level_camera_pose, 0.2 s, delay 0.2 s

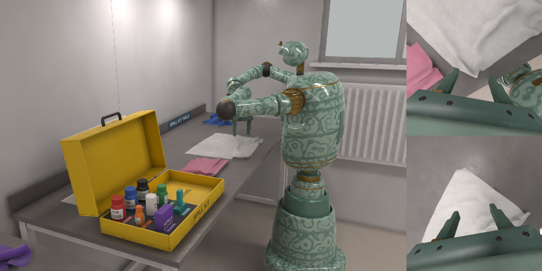R 159 540 2103, -9 99 5, 94 7 34, 69. L 200 542 1791, 0 100 0, 96 0 29, 68. Base. Camera 667, 0 30 96, 100 1 0
R540635776491599505594507534069 L550636698500600500596500529068 B500500500

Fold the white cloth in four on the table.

R527641769488599506584507554069 L555641704500600499585500553068
